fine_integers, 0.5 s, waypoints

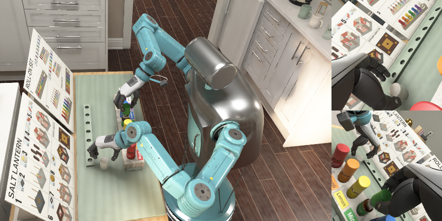R 487 -3 156, 7 2 -100, 94 34 7, 25, tips 15 27 124, 21 66 125, 4 67 125. L 590 171 73, 7 -3 -100, -94 35 -7, 50, tips 15 -14 124, 21 -79 126, 4 -79 126. Base. Camera 641 880 996, -25 -69 -68, -97 22 13
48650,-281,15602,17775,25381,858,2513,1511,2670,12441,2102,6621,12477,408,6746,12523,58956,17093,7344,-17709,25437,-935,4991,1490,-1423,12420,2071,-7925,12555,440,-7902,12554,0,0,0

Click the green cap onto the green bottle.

48670,-268,13896,17772,25424,899,1009,1683,4863,11827,2040,5351,12122,476,5874,12270,58946,17069,7370,-17707,25437,-941,5003,1504,-1368,12416,2073,-7918,12557,444,-7905,12555,-10,-11,1
